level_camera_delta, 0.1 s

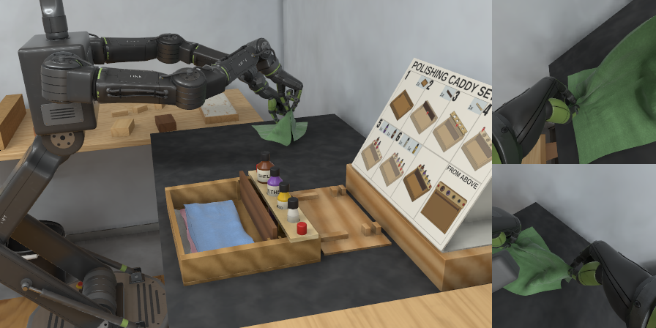R 115 472 1581, -3 100 6, 97 1 24, 0, tips 16 47 123, 16 61 125, 6 45 63, -10 43 56, -22 42 51. L 93 577 1754, 1 100 -5, -97 0 -25, 0, tips 16 -46 121, 16 -63 124, 7 -45 63, -10 -43 56, -22 -42 51. Base. Camera 591, -2 39 92, 100 5 0

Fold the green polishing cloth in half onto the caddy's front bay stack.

R500500500t502516493i503480492m500500500r500500500l500500501 L499500500500501500500t500499499i500504499m500500500r500500500l500500500 B500500500
